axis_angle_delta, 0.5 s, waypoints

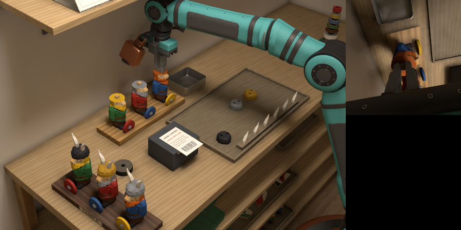R 816 231 147, -1 0 -100, -99 -11 1, 11. Base. Camera -241 1190 1043, 57 -55 -61, -68 -73 3

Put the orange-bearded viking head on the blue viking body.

position: 0.0 0.0 -0.6; gripper: 0.0
base: 0.0 -0.1 0.0
